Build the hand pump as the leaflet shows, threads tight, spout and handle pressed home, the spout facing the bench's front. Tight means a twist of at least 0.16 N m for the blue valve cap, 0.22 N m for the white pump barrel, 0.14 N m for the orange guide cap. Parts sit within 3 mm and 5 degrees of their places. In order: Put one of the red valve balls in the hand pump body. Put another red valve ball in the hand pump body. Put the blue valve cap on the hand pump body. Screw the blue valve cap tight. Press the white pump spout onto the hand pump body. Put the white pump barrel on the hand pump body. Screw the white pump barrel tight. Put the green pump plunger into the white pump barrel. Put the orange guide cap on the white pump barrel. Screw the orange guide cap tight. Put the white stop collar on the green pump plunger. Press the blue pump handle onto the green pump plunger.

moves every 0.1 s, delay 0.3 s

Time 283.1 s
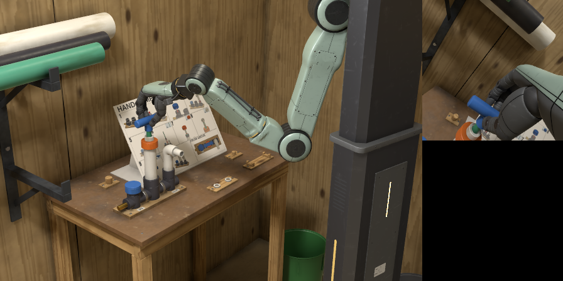C524 R450684716472592526432462562018t519538648i530575649m508576649r486552568e560693690

R498515502t505536484
Rt505537484
R498515502t505538482i497479492m499480491
Rt506539482m499479491
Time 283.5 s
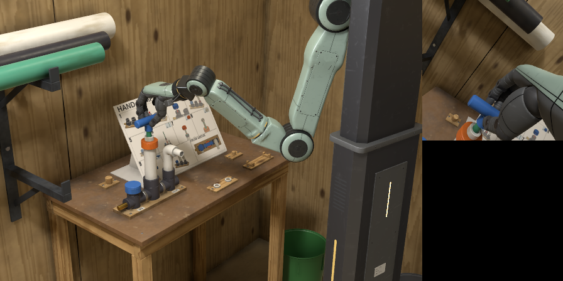C524 R450684716470592526432461562018t519539647i530576650m508576649r486552568e560693690

hold
Rt506540481i497477492
hold
R498514502t504531487i498483494m500483493
R498511502t501511497i499494498m500494498
R499506501t500499500i500501500m499500500
R499503500m499500500
R499501500t500499500m499500500
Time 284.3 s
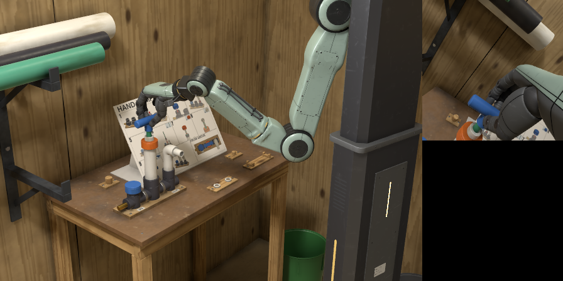C524 R450684716470592526432461562018t519540647i530577650m508577649r486552568e561693690

R500500500i500501500m500501500
R501500500500501500500t500498500i500503500m500503500
R501499500t501492500i500507500m501507500r500499503
R501496500t501486501i500510500m501510500r500499506
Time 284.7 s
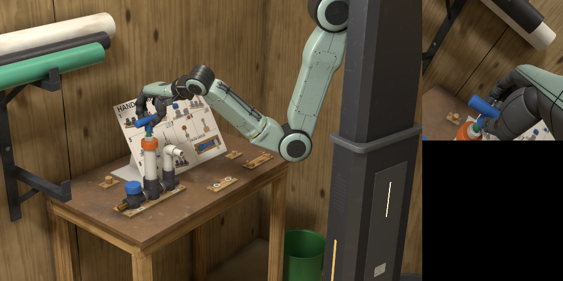C524 R450684716472592526431462562023t519537648i530579650m507579649r486552568e560693690

R502492499t501486501i500510500m501510500r500499506
R503487497500499500500t500492501i500506500m500506500r500499507
R504481496i500502500m500502500r500499505
R505477495r500498505
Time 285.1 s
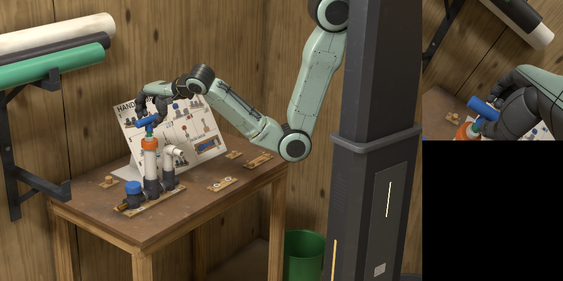C524 R451683716472592526432462563041t520527648i530587650m508587650r486551572e559693690

R506473494
R507470493
R508468493
R508468493
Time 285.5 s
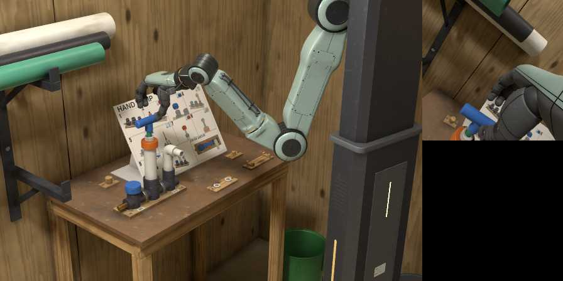C524 R453674714472592526432462562050t519522649i530591650m508591650r487549579e556692689

R507470493
R506472494
R505479496
R503487497
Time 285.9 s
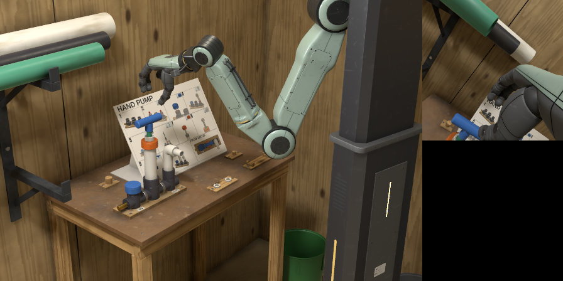C524 R456660710471592526432461562050t519522649i530591650m508591650r487548579e547689687

R501494499
hold
hold
hold
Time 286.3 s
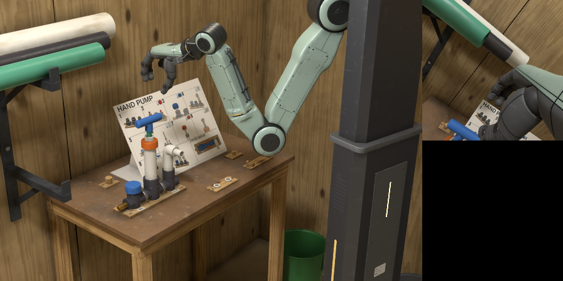C524 R458652708472592526431462562050t519522649i530591650m508591650r487548579e539686685

hold
hold
hold
hold
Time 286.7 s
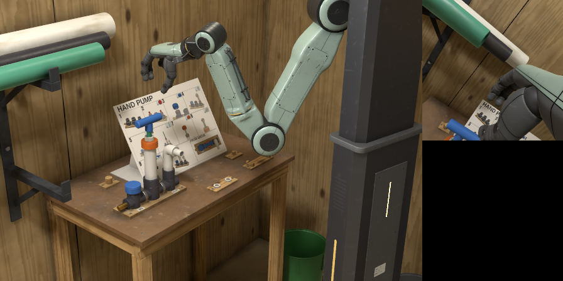C524 R458652709472592526431462562050t519522649i530591650m508591650r487548579e538686684

hold
hold
hold
hold
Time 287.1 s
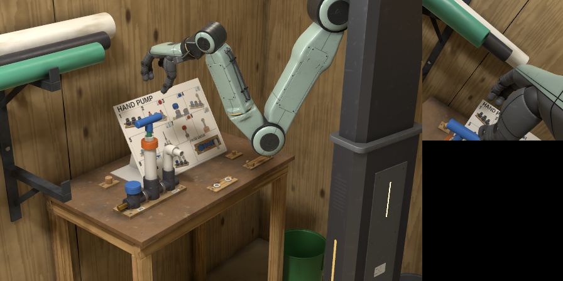C524 R458652709472592526431462562050t519522649i530591650m508591650r487548579e538686684

done
